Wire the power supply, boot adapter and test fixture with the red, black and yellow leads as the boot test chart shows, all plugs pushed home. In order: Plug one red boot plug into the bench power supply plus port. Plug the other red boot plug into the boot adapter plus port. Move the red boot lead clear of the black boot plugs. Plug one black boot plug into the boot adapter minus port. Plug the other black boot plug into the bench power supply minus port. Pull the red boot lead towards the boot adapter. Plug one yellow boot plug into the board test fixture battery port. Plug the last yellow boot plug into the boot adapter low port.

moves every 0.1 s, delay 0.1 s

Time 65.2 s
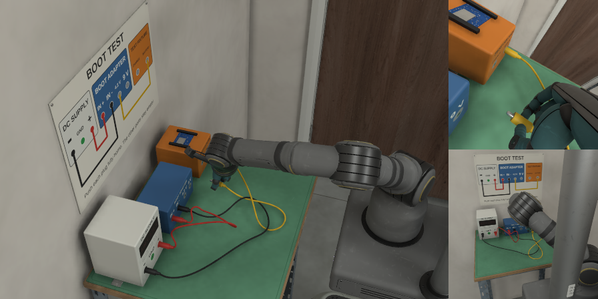C542 R492751492468594488548527584000t514530589i516548591m505537553e560677436

R488508474480488509500
R487510485487492506500
R486509494
R490506499
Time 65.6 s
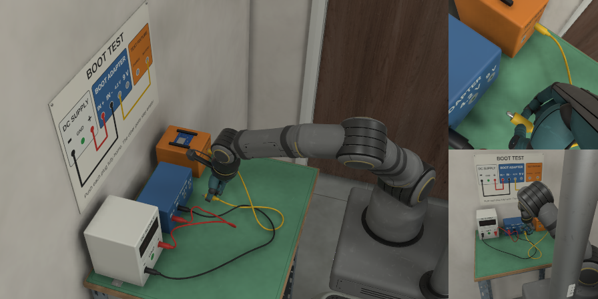C542 R487754483462585463532549581001t514530589i516548591m505538553e562670444

R495503501499500500500
R499500501
hold
hold
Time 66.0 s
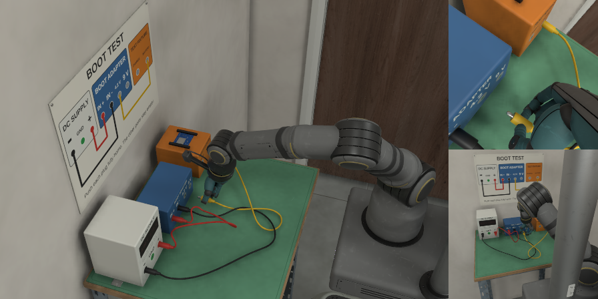C542 R485755483462584463532550580001t514530589i516548591m505538553e561671444

R496500502499500498500
R491500503498501496500
R487500503498501495500
R487500503498501495500
R488501503499501496500
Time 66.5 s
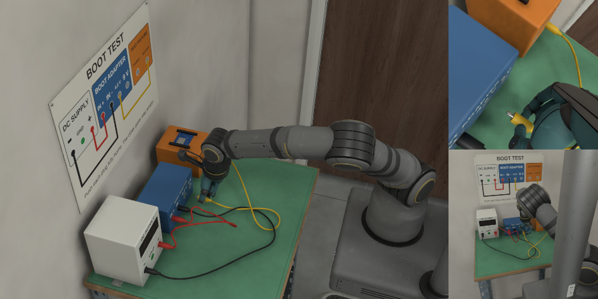C542 R482755484465585461535550579001t514530589i516548591m505538553e556675446

R489501504
R490500504
R492499504
R493499503
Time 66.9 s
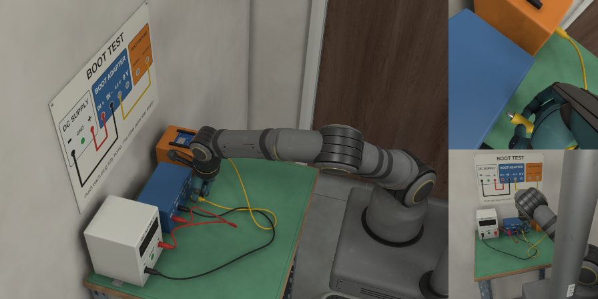C542 R479756485467586461537549579001t514530589i516548591m505538553e553677447

R494499503
R493499502
R492499501
R490499501
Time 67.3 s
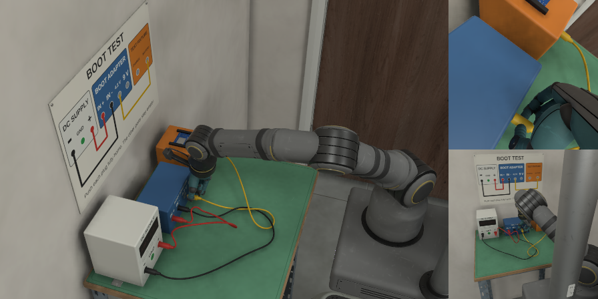C542 R477755485467586461537549579001t513530589i515548591m505538553e552679448

R489499501
R490499501t506520488i505480486
R490499500
hold
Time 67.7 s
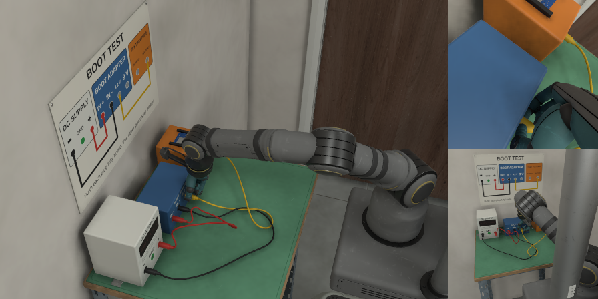C542 R475755486467586461537550578000t513530589i515548591m505538553e550680449

hold
hold
R498499501
R502500501e502499496
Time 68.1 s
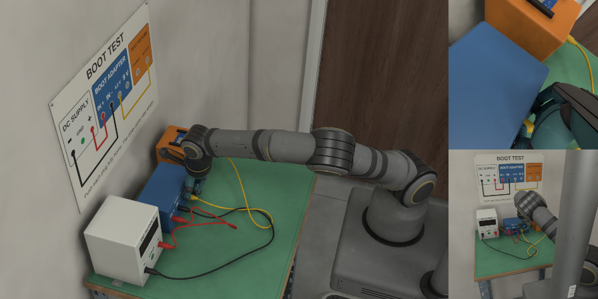C542 R474755486467586461538550578000t513531589i515549591m505538553e550681449

hold
R500500502t504515491i504483489
Rt501506497i501494497
Rt499500500i500500501
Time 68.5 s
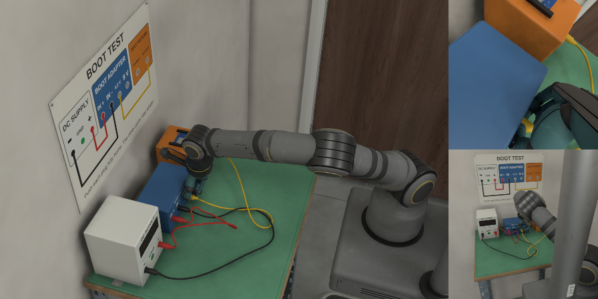C542 R475755486467586461537550579001t514529589i515548591m505538553e550680448

Rt500499500i500501500
Rt500499500i500501500
Rt501498499i500502499
Rt500496501i499505499m500500501
Rt501495501i499506499m500499505
